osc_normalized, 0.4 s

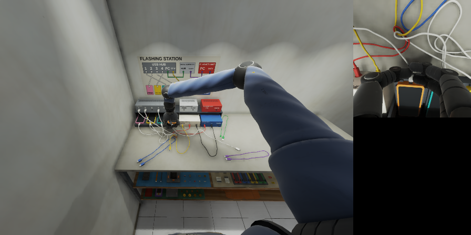R 860 -83 42, 14 -5 -99, 16 99 -2, 0, tips 0 -11 159, 15 3 159, -15 12 160. Base. Camera 143 -17 755, 75 -11 -65, -15 -99 0

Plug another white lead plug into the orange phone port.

[0.032, -0.005, -0.025, 0.014, -0.001, 0.000, 1.00, 0.000, 0.000, 0.000, 0.000, 0.000, 0.000, 0.000, 0.000, 0.000, 0.000, 0.000, 0.000]
